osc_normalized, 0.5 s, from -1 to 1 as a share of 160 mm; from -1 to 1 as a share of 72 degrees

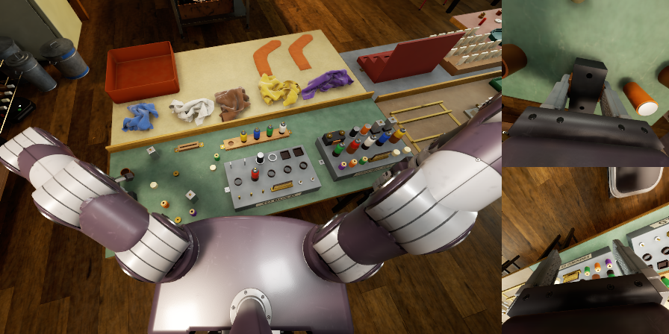R 263 -453 238, 1 -1 -100, 0 100 -1, 94. L 291 526 23, 0 0 -100, -93 -36 0, 55. Base. Head 0 62. Camera 6 1 860, 47 0 -88, 0 -100 0

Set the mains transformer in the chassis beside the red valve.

[0.001, 0.003, 0.001, -0.002, 0.002, 0.000, -1.00, 0.065, -0.137, 0.192, -0.001, 0.001, -0.001, 0.05, 0.000, 0.000, 0.000, 0.000, 0.000]
